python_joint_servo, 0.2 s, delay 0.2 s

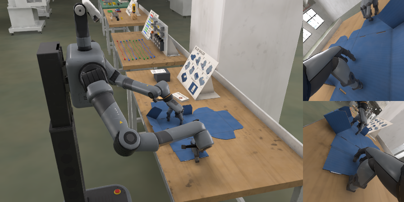R joints 15 52 -22 90 92 -64 -67, 525 -284 3, 4 10 -99, 28 95 11, 28, tips 17 15 108, 27 77 109, 6 44 75, -13 40 67. L joints 23 33 -50 105 30 -55 14, 524 29 18, 1 -2 -100, -72 70 -2, 50, tips 15 2 123, 27 -85 125, 6 -44 69, -13 -41 61. Torso joints 694. Base. Camera 44 -1319 907, 21 86 -46, 97 -24 -1
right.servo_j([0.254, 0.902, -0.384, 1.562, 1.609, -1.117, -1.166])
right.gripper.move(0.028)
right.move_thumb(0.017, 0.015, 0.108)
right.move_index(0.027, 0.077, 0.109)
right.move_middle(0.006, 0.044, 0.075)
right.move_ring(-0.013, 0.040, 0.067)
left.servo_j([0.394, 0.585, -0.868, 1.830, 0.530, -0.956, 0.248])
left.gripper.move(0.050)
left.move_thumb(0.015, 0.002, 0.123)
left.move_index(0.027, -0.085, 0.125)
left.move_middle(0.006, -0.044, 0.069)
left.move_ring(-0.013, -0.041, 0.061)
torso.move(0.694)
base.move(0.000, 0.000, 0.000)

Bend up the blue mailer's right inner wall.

right.servo_j([0.240, 0.892, -0.339, 1.547, 1.678, -1.134, -1.214])
right.move_index(0.027, 0.077, 0.110)
left.servo_j([0.381, 0.581, -0.874, 1.807, 0.521, -0.924, 0.240])
left.gripper.move(0.035)
left.move_thumb(0.017, -0.004, 0.124)
left.move_index(0.027, -0.088, 0.125)
left.move_middle(0.006, -0.044, 0.068)
